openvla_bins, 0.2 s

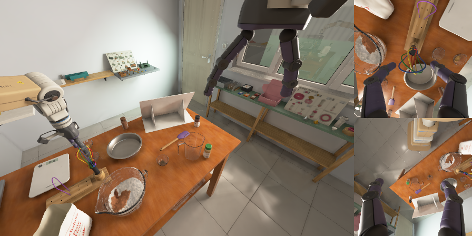R 134 -54 248, 0 79 61, -100 -2 2, 126, tips 0 -74 146, 0 74 147. L -429 141 584, 1 80 60, -86 -30 42, 76, tips 0 47 146, 0 -46 147. Base. Head 1 38. Camera 724, 0 -79 -62

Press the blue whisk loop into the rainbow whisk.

128 128 128 128 128 128 255 128 128 128 128 128 128 128 136 134 129 127 129 157 128 128 128 128 128 128 128 128 128 128 128
